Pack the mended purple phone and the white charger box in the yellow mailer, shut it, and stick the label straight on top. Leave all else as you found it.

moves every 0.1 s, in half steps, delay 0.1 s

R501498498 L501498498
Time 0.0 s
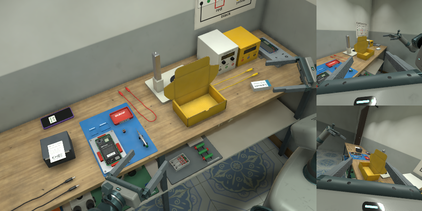C547 R603707478400507501499483599128e724748432 L481711388551511585585480451128e473774292

R501492498 L501494498
R501480498e501480502 L501480498e500482500
R499460498e501462502 L501460498e498464501
R499442498e499446504 L501442498e496446501
R501436498e500442506 L501436498e494440502
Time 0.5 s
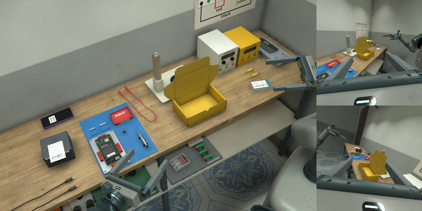C547 R603704478400507501499483599128e724746432 L481708388551511585585480451128e472771292

R501438498e499444504 L501438498e494442502
R501444498e501446502 L499444498e499446502
R501454498e499450496 L499454498e504452501
R501468498e500462492 L501468498e510466499
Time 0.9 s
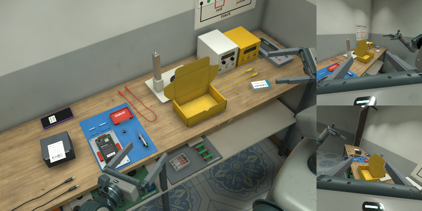C547 R603693478400507501499483599128e724734433 L481697388551511585585480451128e472759292

L501484498e508482498
hold
hold
L461530501489498511500
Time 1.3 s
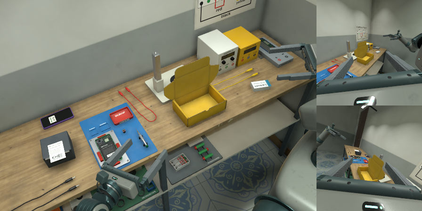C547 R603691478400507501499483599128e724732432 L481694388551511585585480451128e473757292

L423560501475494524500
L390586502466492534500
L380592501463490537497
L377596499461490538500
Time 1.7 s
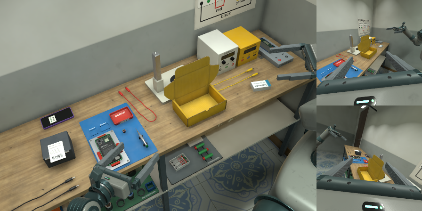C547 R603690478400507501499483599128e724732432 L471702389548525584588484455128e469752289

L377596497461490538500
L377594497461490538500
L381588496462490536500e468450511
L413562495472492527500
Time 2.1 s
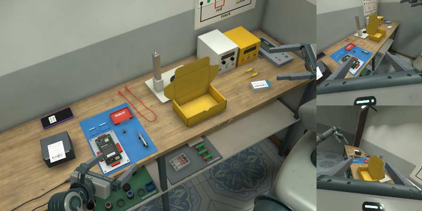C547 R603690478400507501499483599128e724732432 L450718389536551578592494462125e463742287

L453532497
L485510498
hold
hold
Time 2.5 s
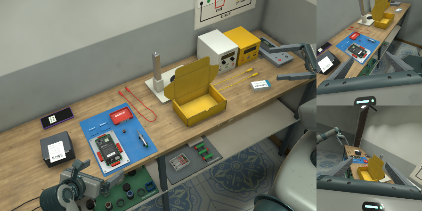C547 R603690478400507501499483599128e724732432 L439726389527564572594500465125e460738288

hold
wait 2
L503496497
hold
hold
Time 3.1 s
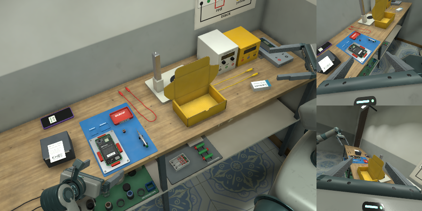C547 R603690478400507501499483599128e724732432 L439726389527564572594500465125e460738288

hold
hold
B501504496
B504512490
B507522483
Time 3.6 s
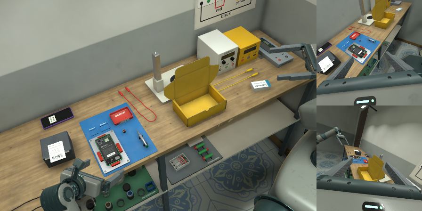C547 R603691478400507501500483599128e724732431 L440726390527564572594500465125e460738288

B509531476
B512539469
B515545462
B518552457
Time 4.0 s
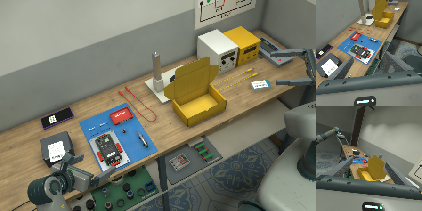C547 R601690470401507509507483598128e719732417 L431726395532564570591500458125e446738292

B519557452
B521562449
B522565446
L499498498 B524568444
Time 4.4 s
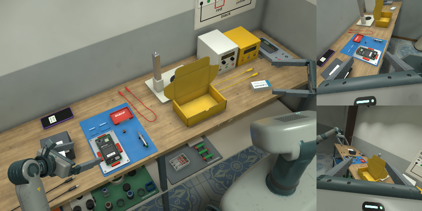C547 R596690458403507523521483596128e706732390 L417726407542564564584500445125e418738303

B524569443
B524569443
B523567444
B523565446
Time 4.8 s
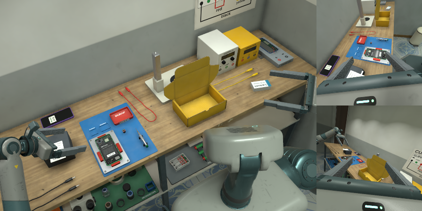C547 R588690445408507538537483591128e686732359 L403726424552564557574500432125e387738321

B521561449
B519556453
B517550458
B515544464
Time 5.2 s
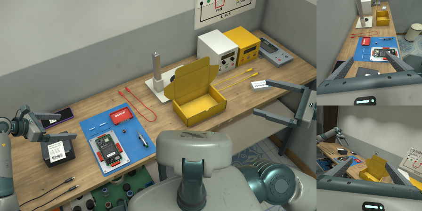C547 R579690434415507551550483585128e663732334 L393726440560564548563500422125e363738341

B512537470
B509529476
B506520483
B503510491
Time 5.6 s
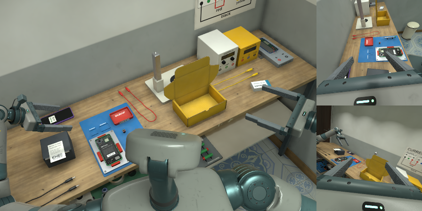C547 R573690429419507558557483581128e647732321 L389726450564564543556500417125e349738355

hold
hold
hold
hold
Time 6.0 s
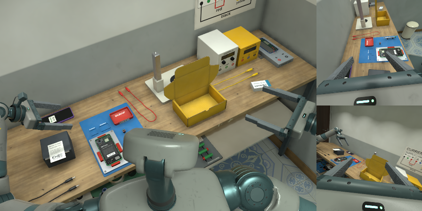C547 R574690428420507559557483580128e645732319 L389726451564564543556500417125e347738358

hold
L474492518
L449490539
L424506561
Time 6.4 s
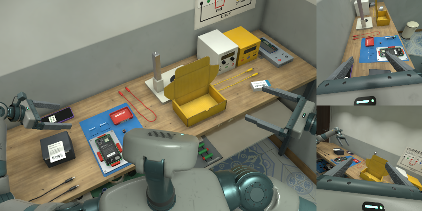C547 R574690428420507559557483580128e645732319 L386725454564564543556500417125e346736360

L414530570
L412556571
L415574566
L423586559501500502500
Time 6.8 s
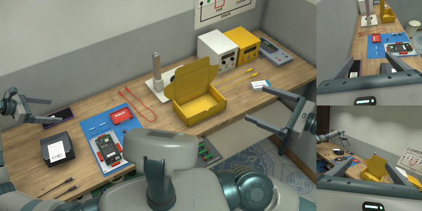C547 R574690428420507559557483580128e645732319 L373731464565564542555499416125e347733365

L432594552
L440600546
L449600539e522504533
L466574526e520506526
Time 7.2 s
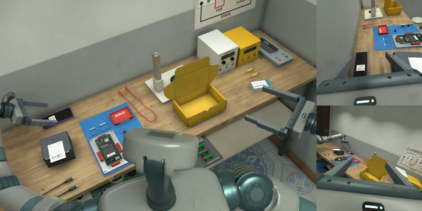C547 R574690428420507559557483580128e645732319 L361749474565563542554499416125e351732372

hold
hold
hold
hold
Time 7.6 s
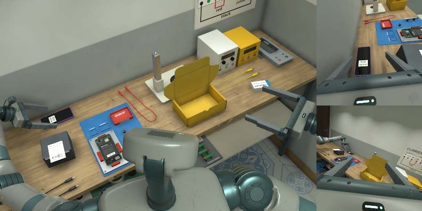C547 R574690428420507559557483580128e645732319 L359754476564564542555500416125e352732374

hold
L507516519500496500500
L514534535500494500500
L523550543
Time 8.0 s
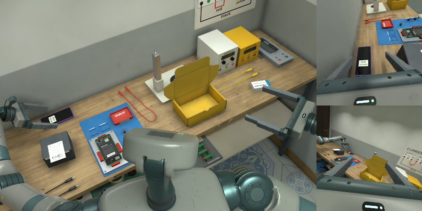C547 R574690428420507559557483580128e645732319 L359755477564564543556500417125e352733374

L525554537
L519548524
L511540509
L505526503
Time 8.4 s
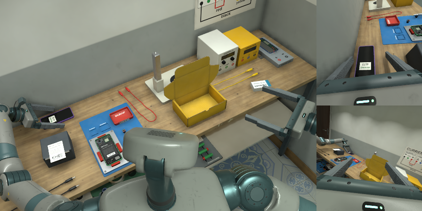C547 R574690428420507559557483580128e645732319 L363764483563564544557500418125e357735378

L504516499
L502506499
hold
hold
